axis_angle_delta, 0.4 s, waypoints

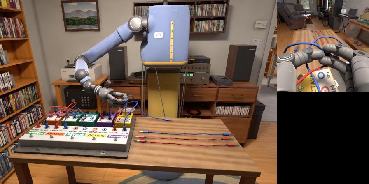R 673 -225 169, 25 93 -26, 97 -26 0, 0, tips 0 -9 158, 15 9 162, -15 1 157. Base. Camera 1542 -36 537, -94 -13 -33, -13 99 -1

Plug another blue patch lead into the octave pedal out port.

position: -0.1 0.0 -4.8; rotation: -0.01 0.25 -0.97 0.6; thumb: 0.0 0.6 -0.4; index: 0.0 -0.9 -0.5; middle: 0.0 -0.1 -0.1
base: 0.0 0.0 0.0
